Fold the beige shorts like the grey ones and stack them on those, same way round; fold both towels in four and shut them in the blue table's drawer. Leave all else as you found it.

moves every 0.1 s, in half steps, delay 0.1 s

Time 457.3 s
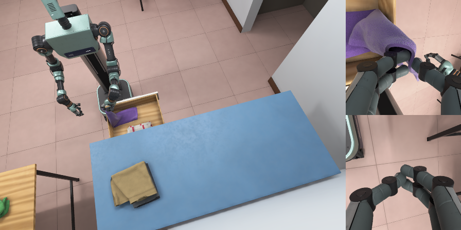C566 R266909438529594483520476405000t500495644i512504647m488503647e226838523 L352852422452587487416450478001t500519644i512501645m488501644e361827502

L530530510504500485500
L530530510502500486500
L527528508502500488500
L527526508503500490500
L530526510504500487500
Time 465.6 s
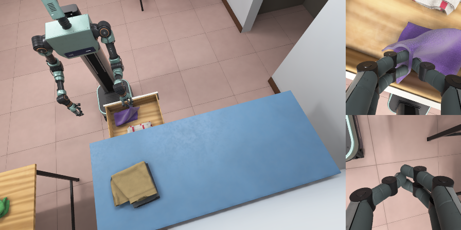C566 R266908438529594482520476405000t500495644i512504647m488503647e226838523 L393867438514598487416505447001t500519644i512501645m488501644e363836518

L497522490496508501500
L499522490496508501500
L501520490498506500500
L505520489498508500500
L506518487498508500500
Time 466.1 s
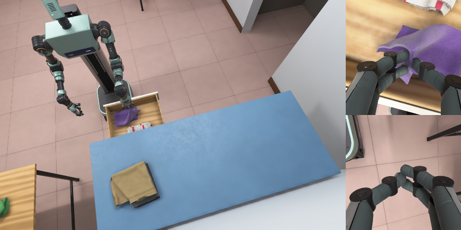C566 R266908438529594482520476405000t500495644i512504647m488503647e226838523 L392873435513598484412503452001t500519644i512501645m488501644e364836518

L506520487498508500500
L504518487498508502500
L506518487498510502500
L506516485498510502500
L508518485498508500500
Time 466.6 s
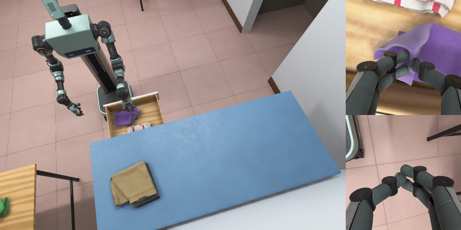C566 R266908438529594482520476405000t500495644i512504647m488503647e226838523 L394878432510598482409502459001t500519644i512501645m488501644e366835517

L508516485500508502500
L510516482500508502500
L510514482498508502500
L508514487498508500500
L506508489498506500500
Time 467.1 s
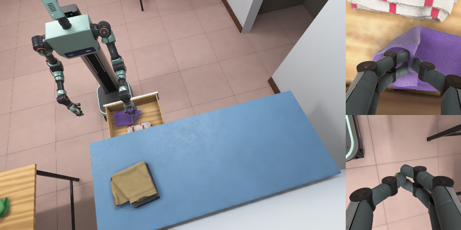C566 R266908438529594482520476405000t500495644i512504647m488503647e226838523 L396883427507598481406500466001t500519644i512501645m488501644e370833514

L505506491498504500500
hold
L502500500500502500500
hold
hold
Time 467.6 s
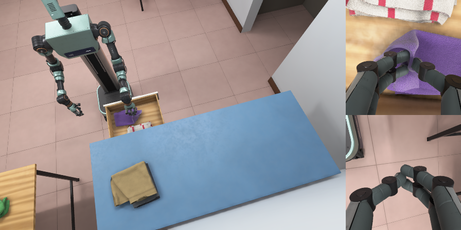C566 R266908438529594482520476405000t500495644i512504647m488503647e226838523 L397884425507598480405500468001t500519644i512501645m488501644e371833513

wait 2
L505500503500502502500
L509504505501502506500
L513506504501504510500
L517510506502504512500
L521512507502506514500
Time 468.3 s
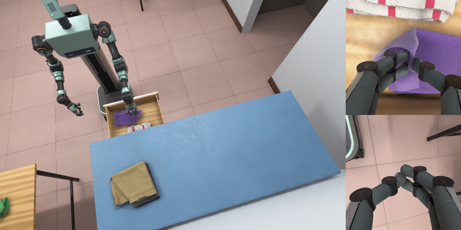C566 R266908438529594482520476405000t500495644i512504647m488503647e226838523 L399885426502598481405496470001t500519644i512501645m488501644e373832513

L522514509502506514500
L519512507502506514500
L519512507502506514500
L517514508502506516500
L515514508502506516500
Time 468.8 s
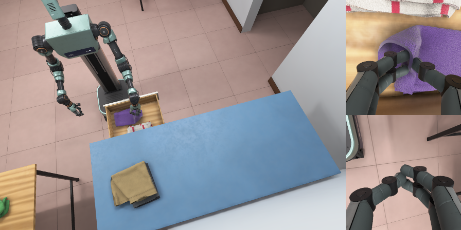C566 R266908438529594482520476405000t500495644i512504647m488503647e226838523 L404890428487598484405483475000t500519644i512501645m488501644e383829512

L514514510502506516500
L512516512502506516500
L512516514502504516500
L510516517502504514500
L507516519502504514500
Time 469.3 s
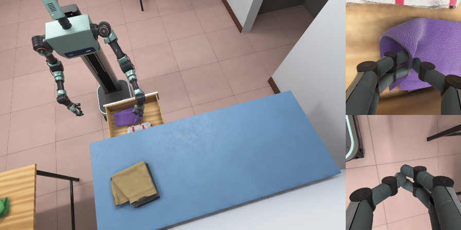C566 R266908438529594482520476405000t500495644i512504647m488503647e226838523 L407894430474596486407472478000t500519644i512501645m488501644e389826510

L507514517502504514500
L504510516502504512500
L502508512501504508500
hold
hold
